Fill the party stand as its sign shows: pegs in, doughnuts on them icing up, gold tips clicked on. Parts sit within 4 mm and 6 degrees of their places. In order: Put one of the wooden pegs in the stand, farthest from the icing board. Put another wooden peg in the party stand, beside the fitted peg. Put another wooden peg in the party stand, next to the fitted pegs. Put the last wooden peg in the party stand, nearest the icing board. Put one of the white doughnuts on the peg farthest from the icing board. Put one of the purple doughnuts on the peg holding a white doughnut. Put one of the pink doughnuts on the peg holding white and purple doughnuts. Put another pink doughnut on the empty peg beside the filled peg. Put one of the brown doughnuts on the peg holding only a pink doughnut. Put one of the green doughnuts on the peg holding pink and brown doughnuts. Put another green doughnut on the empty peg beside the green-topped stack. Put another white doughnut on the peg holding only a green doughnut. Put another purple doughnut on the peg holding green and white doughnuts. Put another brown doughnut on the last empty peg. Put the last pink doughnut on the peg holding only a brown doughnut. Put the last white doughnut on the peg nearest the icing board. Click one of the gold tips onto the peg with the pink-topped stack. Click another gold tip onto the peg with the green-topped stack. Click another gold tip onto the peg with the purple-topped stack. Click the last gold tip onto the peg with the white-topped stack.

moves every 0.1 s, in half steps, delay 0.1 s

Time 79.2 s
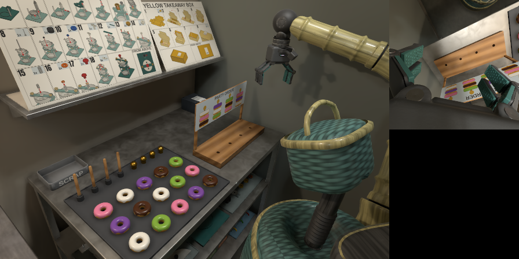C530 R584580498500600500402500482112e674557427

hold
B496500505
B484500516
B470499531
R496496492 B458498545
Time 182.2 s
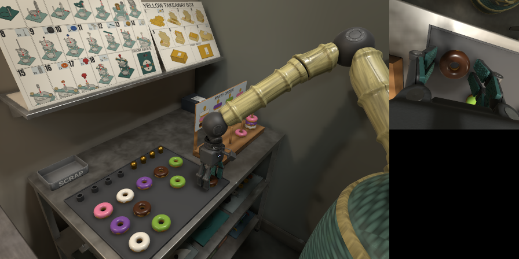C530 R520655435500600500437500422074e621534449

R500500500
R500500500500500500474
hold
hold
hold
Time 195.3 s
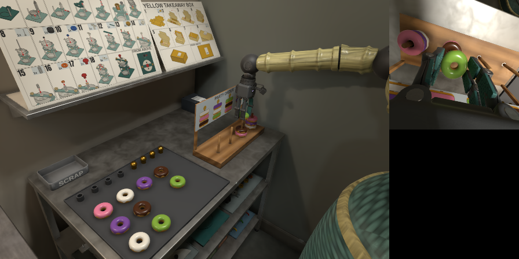C530 R563624517500600499437499422049e662546453

hold
hold
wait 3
R497498498
hold
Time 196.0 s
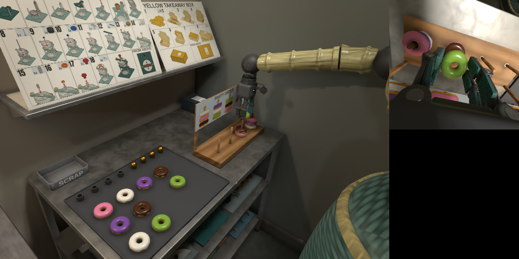C530 R563624517500600500437500422049e662545453

hold
hold
R500516497
R501532496
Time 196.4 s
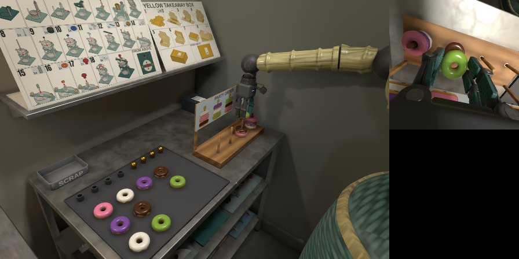C530 R563624517500600500437500422049e662545453

R500548497e501520508
R501554498e502524511
R500548500e501520508
R500534500
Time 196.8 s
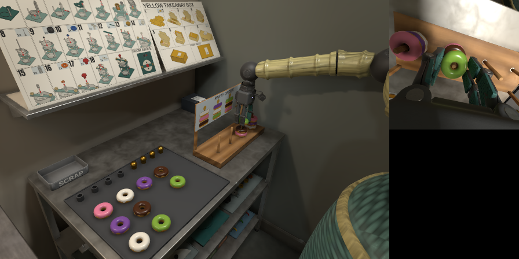C530 R563634517500600500437500422049e662549455

R498516499
hold
hold
hold
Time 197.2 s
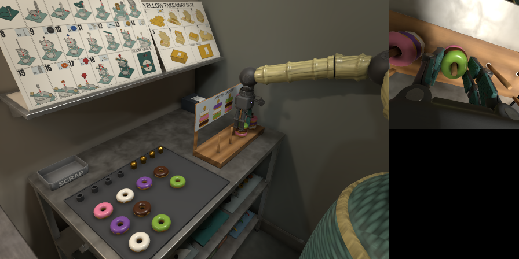C530 R563638517500600500437500422049e661551455

R501500498500500500525
hold
hold
hold
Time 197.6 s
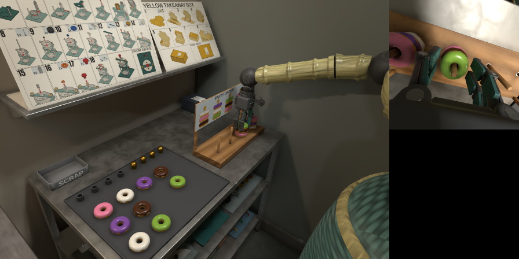C530 R563638517500600500437500422074e662551455

hold
hold
R498486499
R498464499
R490446490
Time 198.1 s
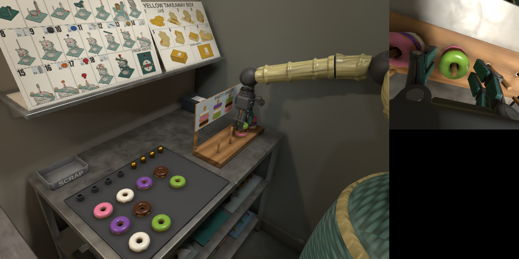C530 R563638517500600500437500422074e662550455

R477442474e495476489
R461454452e490476490
R443472432e475472490
R429486417e464472492
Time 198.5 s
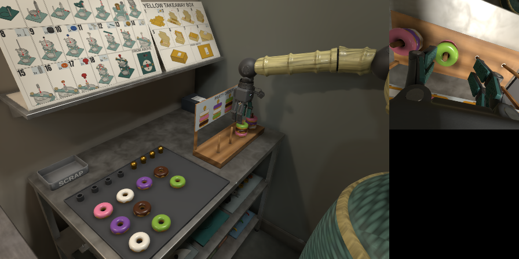C530 R557626509500600500437500422074e659543452

R427496413e460476494
R427498413e455476495
R430498415e453478493
R427498416e449478493
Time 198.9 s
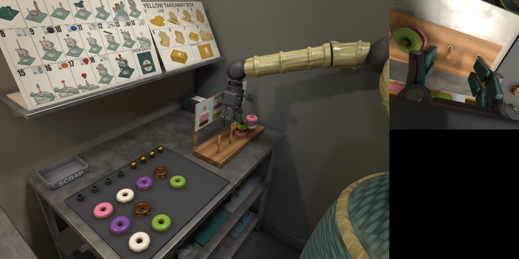C530 R542625493500600501437501422074e651539451

R429500414e444480492
R429504414e443480491
R429508414e440484491
R431512418e435486490
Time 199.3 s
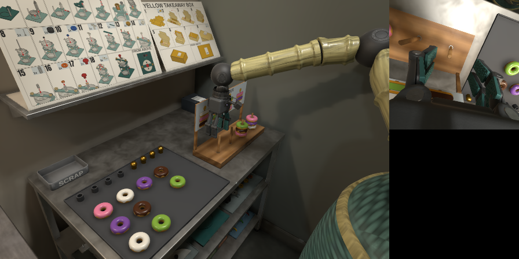C530 R526625474500600501437501422074e639534449

R431522418e433490491
R431526418e428494490
R431532418e427498489
R434534421e425502488
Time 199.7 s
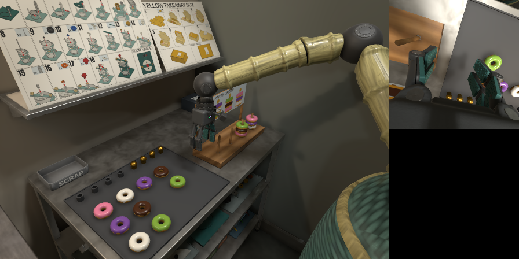C530 R511629456500600501437501422074e623531447

R434536421e423504487
R438542426499502502500e423506487
R445548433e428512487
R459546451e443516491
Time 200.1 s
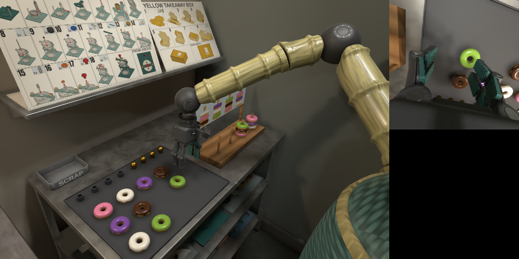C530 R496638439500600500437500422074e605532444

R478540472e464516499
R491526489
hold
R500502500
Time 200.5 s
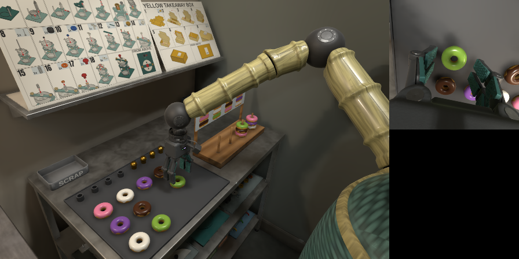C530 R490646431500600500437500423074e596535443

hold
hold
hold
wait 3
R502518501
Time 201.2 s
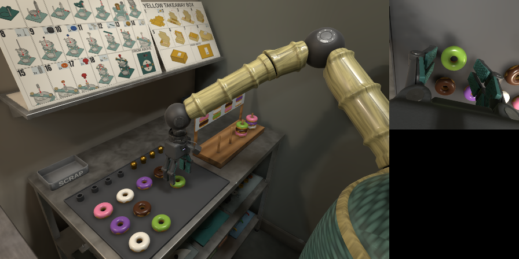C530 R490647431499600500437500423074e596535443

R502536501
R500540500
R500530500e490518507
R500516500
